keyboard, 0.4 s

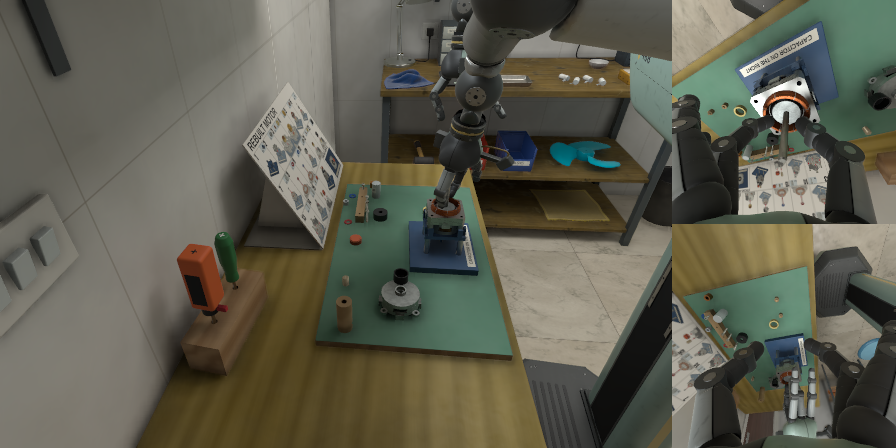R 273 381 973, -4 98 -17, 97 0 -26, 46, tips 0 -33 145, 23 103 129, 0 31 147, -23 103 129. L 214 463 742, -8 99 13, -60 6 -80, 24, tips 0 23 145, 23 -94 136, 0 -19 146, -23 -93 137. Base. Camera 1459, -2 58 82, 100 4 0

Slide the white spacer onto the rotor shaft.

R> x1 L> r11 x1 thumb 0 -1 0 index 0 -3 -3 ring 0 -4 -4
